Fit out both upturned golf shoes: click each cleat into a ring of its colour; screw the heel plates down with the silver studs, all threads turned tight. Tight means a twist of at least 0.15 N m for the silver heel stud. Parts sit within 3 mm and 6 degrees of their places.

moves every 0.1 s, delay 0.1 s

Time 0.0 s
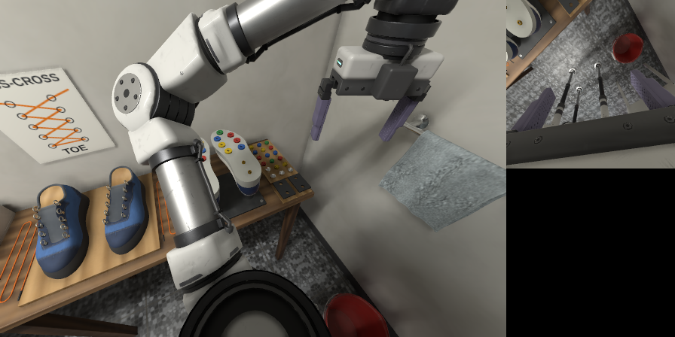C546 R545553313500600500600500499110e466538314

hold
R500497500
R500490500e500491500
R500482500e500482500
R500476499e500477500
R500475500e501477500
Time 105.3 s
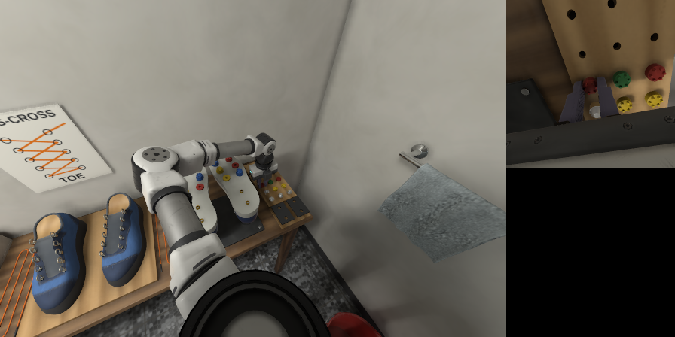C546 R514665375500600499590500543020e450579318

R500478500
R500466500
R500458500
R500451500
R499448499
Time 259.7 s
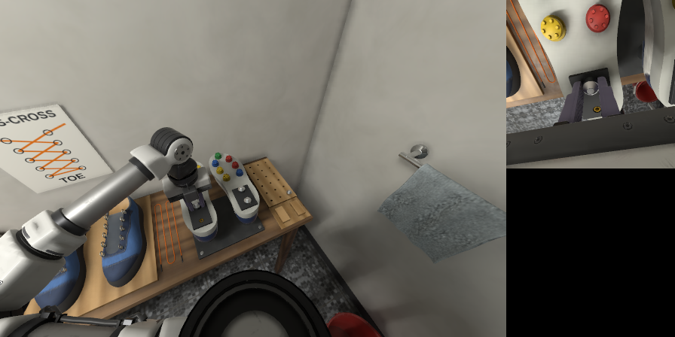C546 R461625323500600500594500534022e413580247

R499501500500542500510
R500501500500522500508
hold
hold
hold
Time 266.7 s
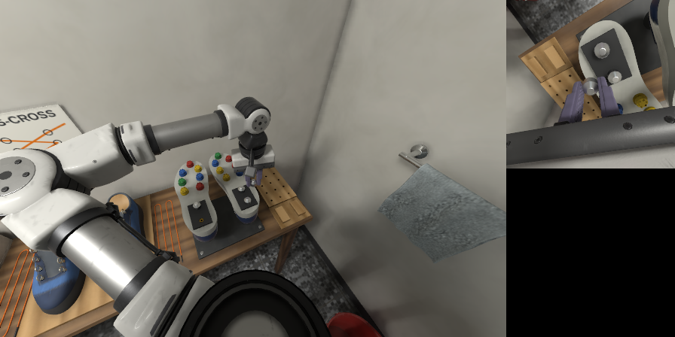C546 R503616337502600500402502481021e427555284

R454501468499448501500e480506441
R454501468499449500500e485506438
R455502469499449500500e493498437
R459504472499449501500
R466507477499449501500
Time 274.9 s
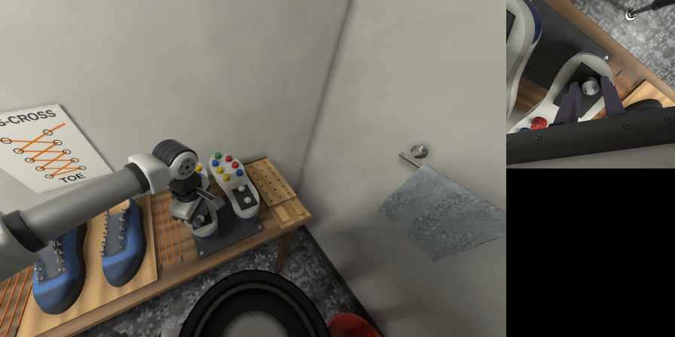C546 R466624311501600500474500403030e419553236

R500500500500500500482
hold
hold
hold
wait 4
R500500500500512500500
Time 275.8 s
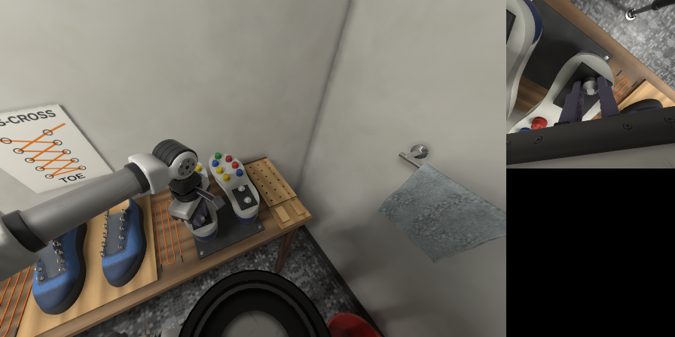C546 R466624312501600500474500403021e419553236

R500500500500533500500
R500500500500548500500
R500500500500553500500
R500500499500554500500
R500500499500554500500
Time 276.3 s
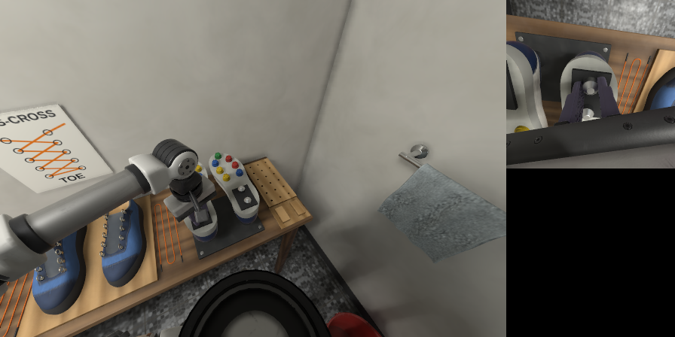C546 R466624312500600499424500435021e417559237

R500500499500554500500e495521502
R500500499500554500500
R500501499500554500500
R500501499500554500500
R500501499500554500500
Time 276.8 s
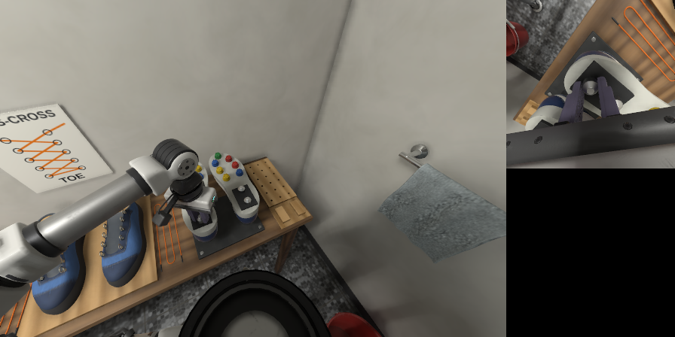C546 R466624312500600500404500528021e414569238

R500501499500554500500
R499501499500554500500
R499501499500554500500
R499501499500554500500e500508502
R499501500500554500500e501497501
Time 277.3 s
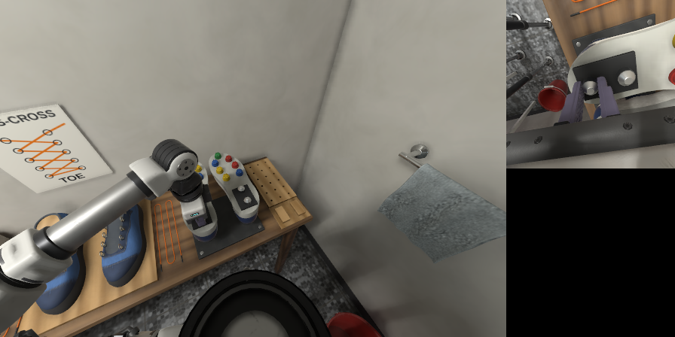C546 R466624312501600500462500592021e413577239

R499501500500554500500
R499501500500554500500
R499501500500554500500e500498499
R499501500500554500500e501491499
R499501500500553500500
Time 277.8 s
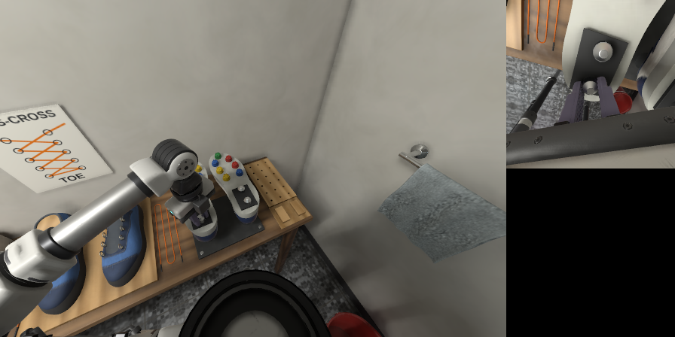C546 R466624312501600499564500577021e413578240

R499501500501553500500
R499501500501554500500e501499499
R499501500500554500500e500493497
R500501500500542500510
R500501500500521500509
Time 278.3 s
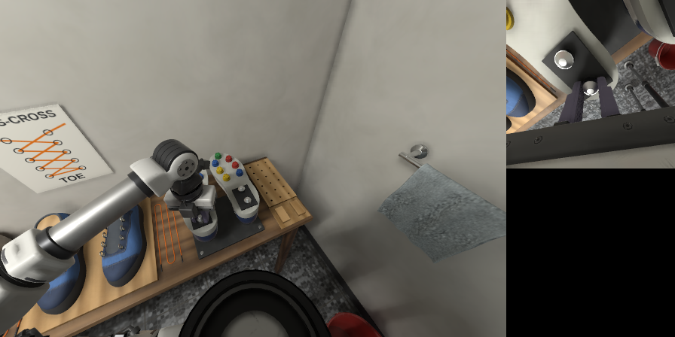C546 R466624312500600500599500489021e413578240

R500501500500506500500
hold
hold
hold
R500500500500488500500
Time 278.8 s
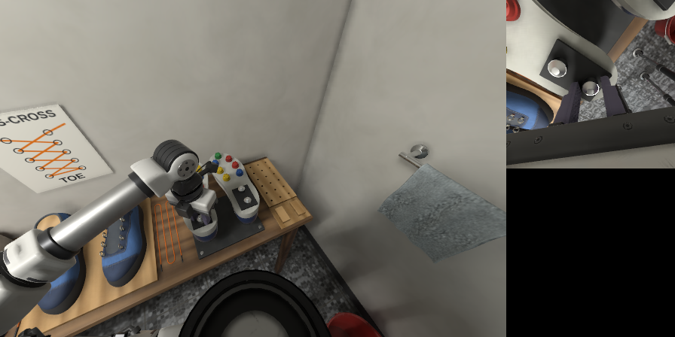C546 R466625311500600499595500470030e413578240

R500500500500467500500
R500500500500452500500
R500500500500447500500
R499500500500446500500
R499500500500446500500
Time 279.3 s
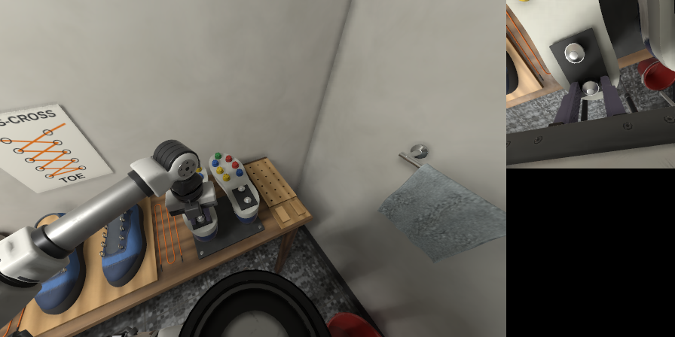C546 R466625311500600499592500539030e414574239

R500499500500446500500e503481496
R501499500500446500500
R500500500500446500500
R500500500500446500500
R500500500500446500500
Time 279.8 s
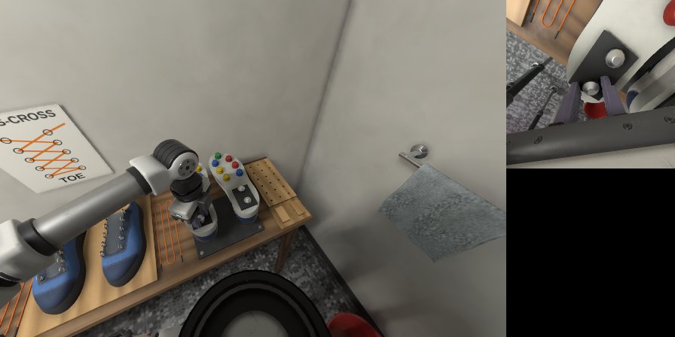C546 R466625311500600499518501598030e416564237

R500500500500446500500
R500500500501446500500
R500500500501446500500
R500500500500446500500e501496500
R500500500500446500500
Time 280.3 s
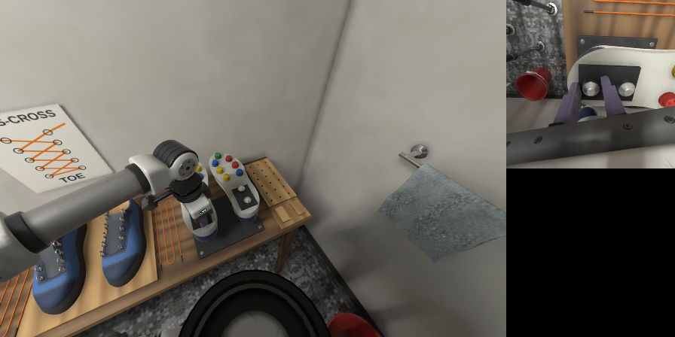C546 R466625311500600500427500569030e418555236

R500500501500446500500e500499500
R500500500500446500500e499503500
R500500500500447500500e500500500
R500500500500447500500e499504501
R500500500500446500500
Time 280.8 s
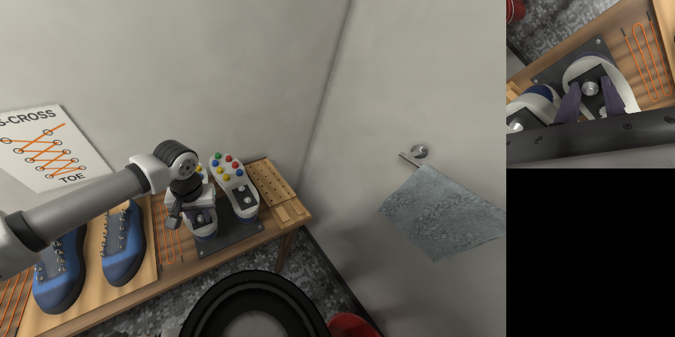C546 R466625311500600499403500477030e418554236

R500500500500446500500e501498500
R500500500500446500500e499502500
R500500500500446500500e500500500
R500500500500458500500e500500500
R500500500500479500500
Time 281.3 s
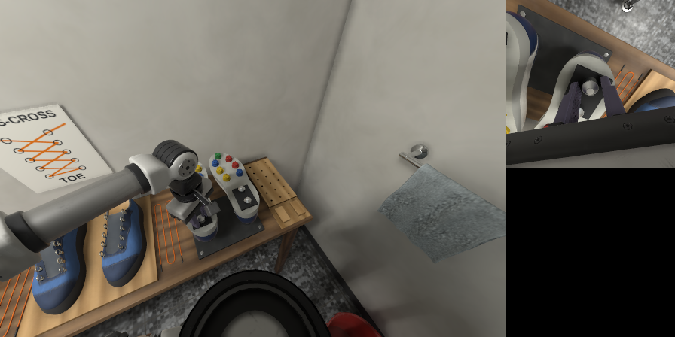C546 R466625311501600499464500407030e418554236

R500500500500494500500
hold
hold
R500500500500500500482
hold
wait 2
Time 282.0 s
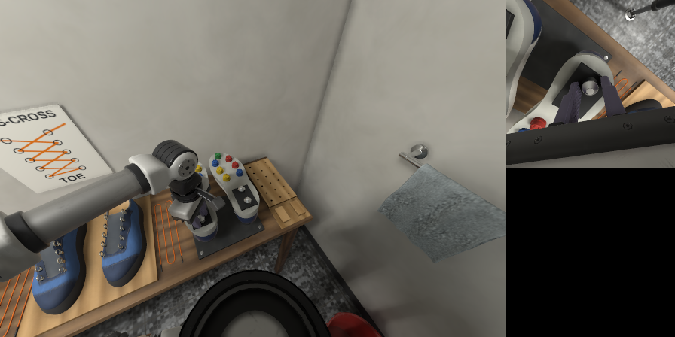C546 R466625311501600499475500403028e418555236

hold
hold
R500500500500512500500
R500500500500533500500
R500500500500548500500
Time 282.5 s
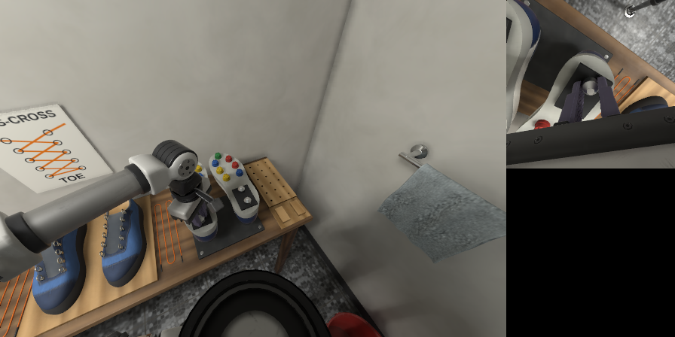C546 R466625312501600500462500407022e418555236

R500500500500553500500e494521502
R500500499500554500500
R500500499500554500500
R500500499500554500500
R500500499500554500500
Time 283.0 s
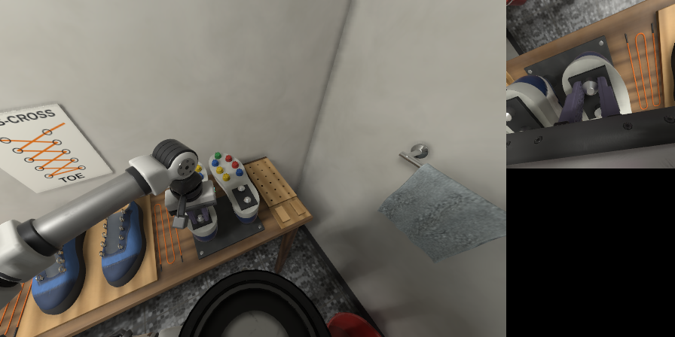C546 R466624312500600499402500479022e415565237

R500500499500554500500
R500500499500554500500
R500500499500554500500
R499500499500554500500
R499500499500554500500
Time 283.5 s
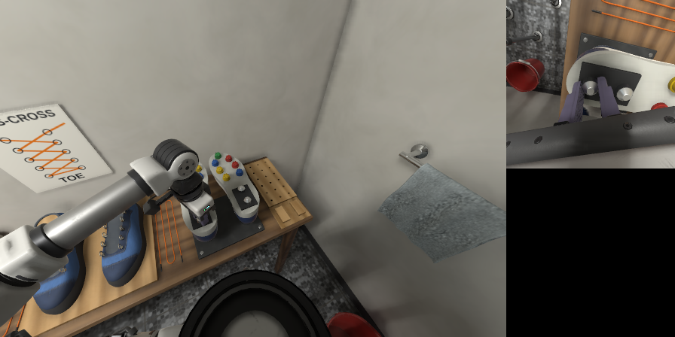C546 R466624312500600499429501570022e414573239

R499500499500554500500e498518502
R499500499500554499500e499511500
R499500500500554499500e500495497
R499500500500554500500
R499500500501554500500
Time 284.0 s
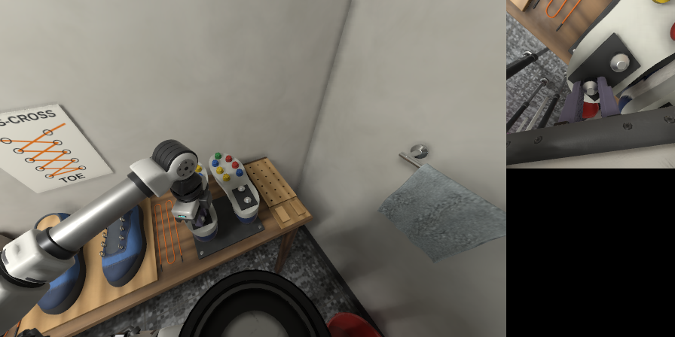C546 R466625312501600499520501598022e413578240

R499500500501554500500e500500498
R499500500501554500500e501493498
R499500500501554500500
R499500500501553500500
R499500500501554500500e501495498
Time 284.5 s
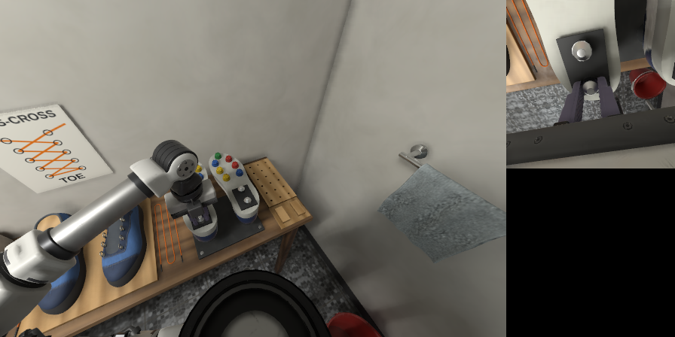C546 R466625311501600499593500537022e413579240

R500500500501554500500
R500500500500542500510e500498500
R500500500500521500509
hold
hold
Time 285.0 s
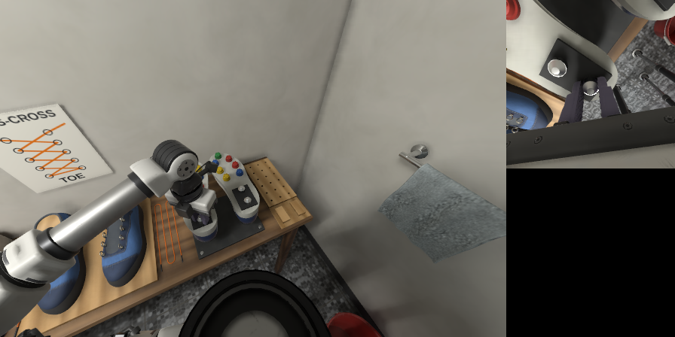C546 R466625311501600499596499471022e413578240

hold
hold
R500500500500488500500
R500500500500467500500
R500500500500452500500
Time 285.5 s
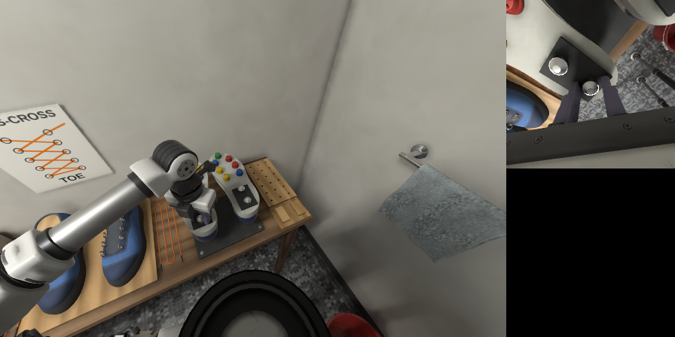C546 R466625311501600500597499477031e413578239

R500500500500447500500
R500500500500446500500
R500500500500446500500
R500500500500446500500
R500500500500446500500
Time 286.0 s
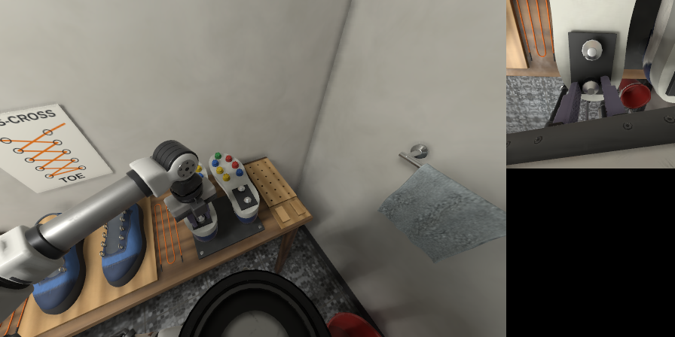C546 R466625311500600500569500572031e414570238

R500500501500446500500
R500500500500446500500
R499500500500446500500
R500500500500446499500
R500500500500446499500
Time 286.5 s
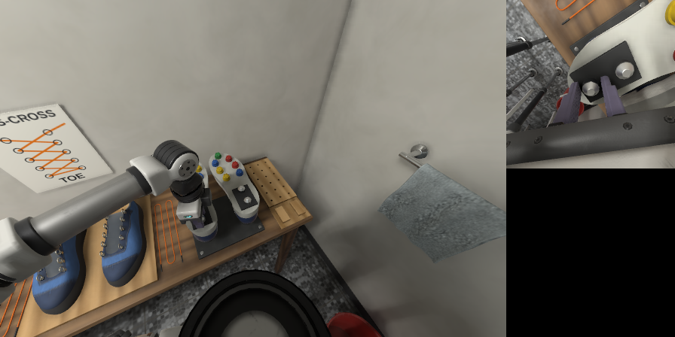C546 R466625311500600499478501598031e416562237

R500500500500447500500e507478498
R500500500500447500500e503491500
R500500500500446500500e500499499
R500500500500446500500
R500500500500446500500e500501500
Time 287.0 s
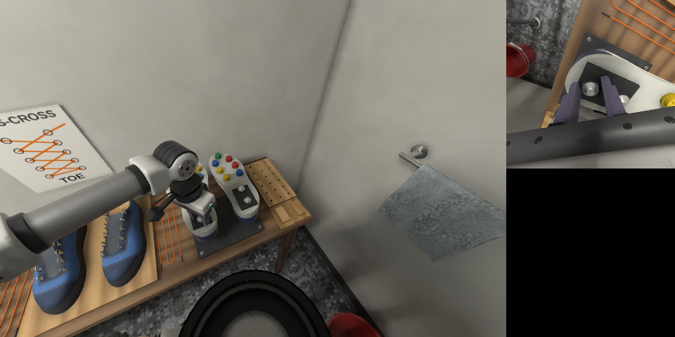C546 R466625311501600500406501535031e418555236

R500499500500446500500e500501500
R500500500500446500500e501500502
R500500500500446500500e500501501
R500500500500446500500e501498500
R500500500500446500500e499504501
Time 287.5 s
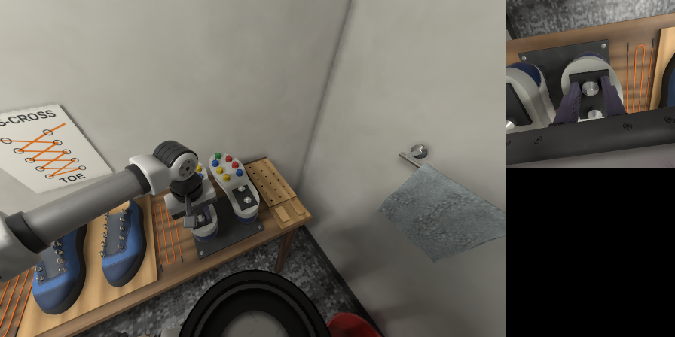C546 R466625311501600500419500441031e418555236

R500500500500446500500e500501501
R500500500500458500500
R500500500500479500500
hold
hold
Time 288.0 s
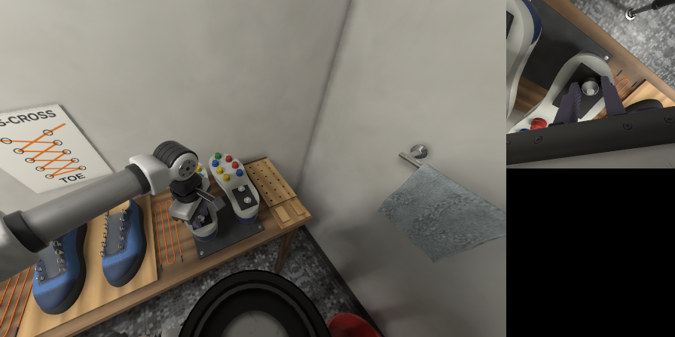C546 R466625311500600500474500403031e419553236

hold
R500500500500500500482
hold
hold
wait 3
R500500500500512500500
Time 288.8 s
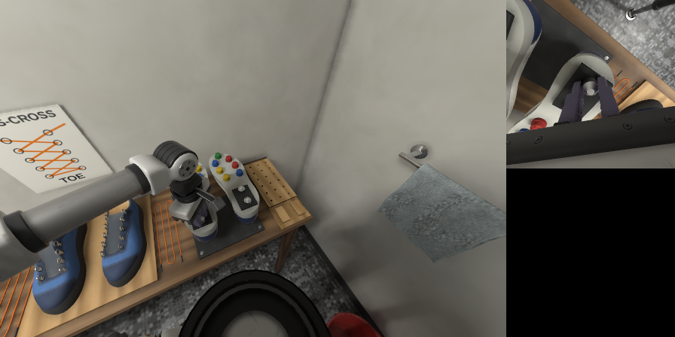C546 R466625312501600500474500403022e419553236

R500500500500533500500
R500500500500548500500
R500500500500553500500
R500500500500554500500e494521503
R500500500500554500500
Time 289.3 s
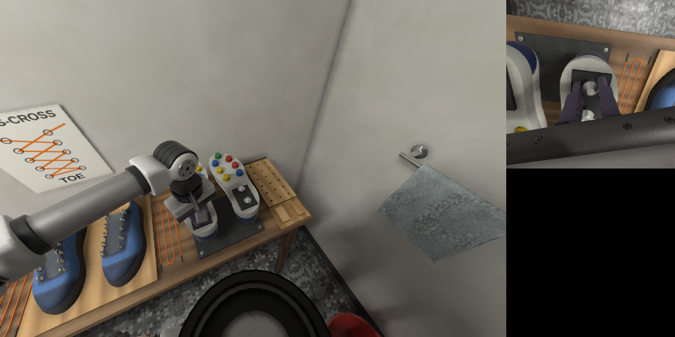C546 R466625311501600500431500428022e417559236

R500500500500554500500
R500500500500554500500
R500500500500554500500
R500500500500554500500
R500500500501554500500
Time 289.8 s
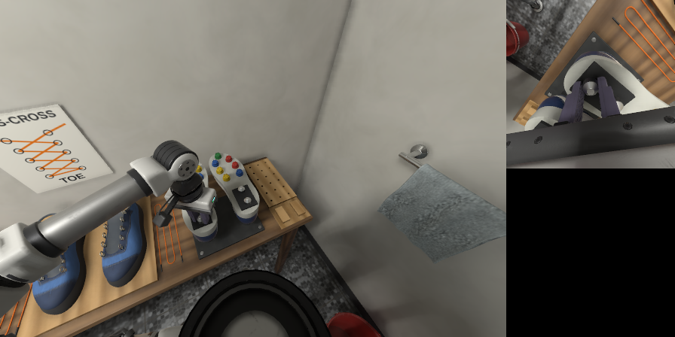C546 R466625312501600499404501528022e415569238

R500500500501554500500e498519502
R500500500500554500500
R499500500500554500500
R499500500500554500500
R500500500500554500500e499506501
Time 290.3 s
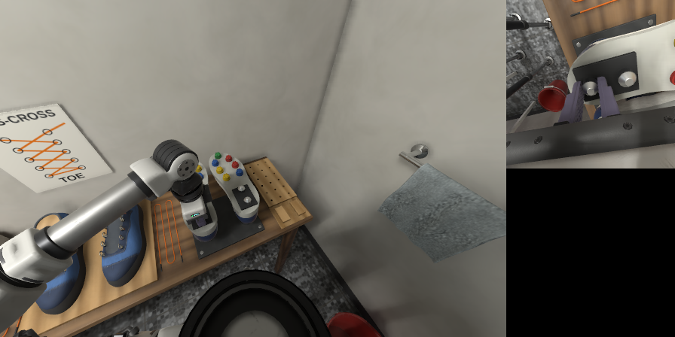C546 R466625312500600500462501592022e414577239

R500500500500554500500e499495497
R500500500500554500500
R499501500500554500500
R499501500500554500500e500502500
R500501500500554500500e500491497
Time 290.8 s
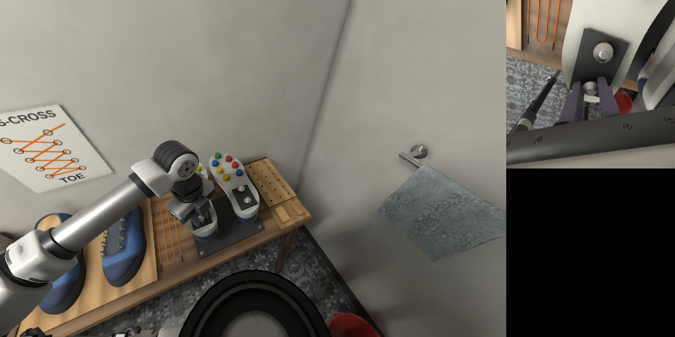C546 R466625312500600499564500577022e413580240

R500501500501554500500
R500501500500555500500
R500500500500555500500
R500500500500543500510
R500500500500522500508
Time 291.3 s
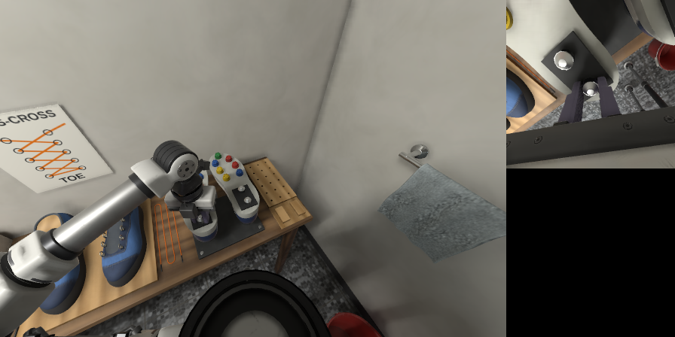C546 R466625312500600500599500489022e413581240

hold
hold
hold
hold
hold
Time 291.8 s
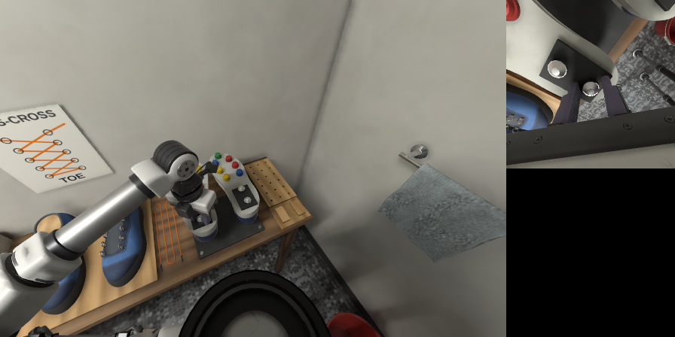C546 R466625312500600500596500471031e413582241

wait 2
R500491500500488500500
R499482501500476500500
R496481509500470500500
R492486518500470500500
R489495524500470500500
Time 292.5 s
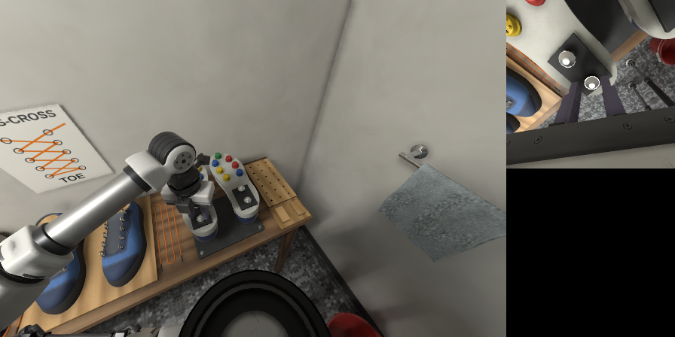C546 R465620313500600500600500498030e413577241

R488503524500470500500
R491511517500470500500
R496517508500471500500
R499516502500471500500
R500511500500472500482
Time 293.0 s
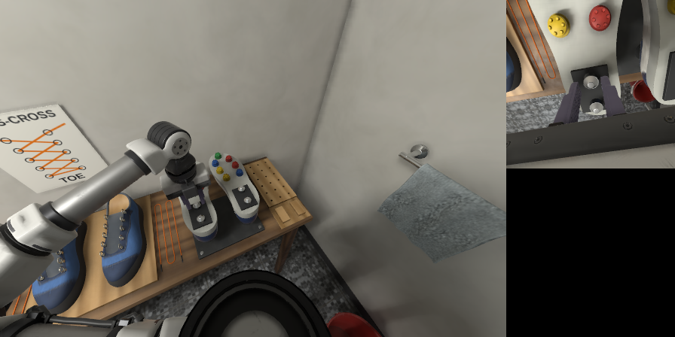C546 R461622322501600499586500551030e414574247

R500505500500482501500
R500502500
hold
hold
hold
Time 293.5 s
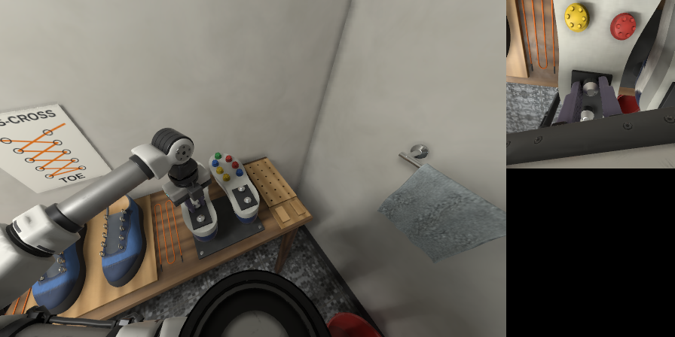C546 R461625323500600499569501572022e414573247

R500500500500503500500
R500500500500519500500
R500500500500537500500
R500500499500546500500
R500500499500548500500
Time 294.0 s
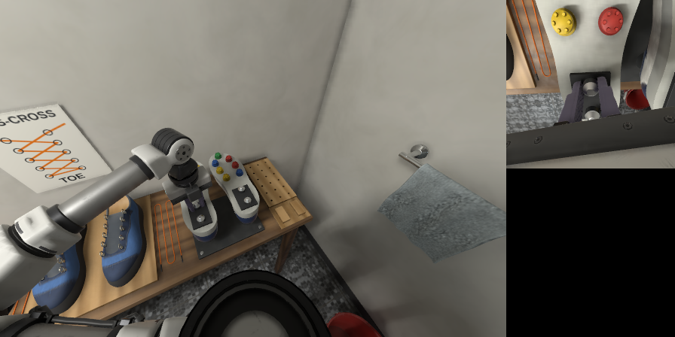C546 R461625323500600500586500551022e414575247

R500500500500549500500
R500500500500546500510
R500500500500529500508
R500500500500512500500
hold
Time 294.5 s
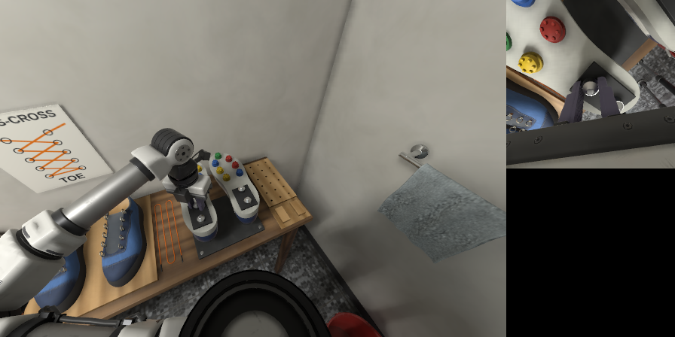C546 R461625322500600500598500480022e413579247

hold
hold
hold
hold
R500491500
R501481500
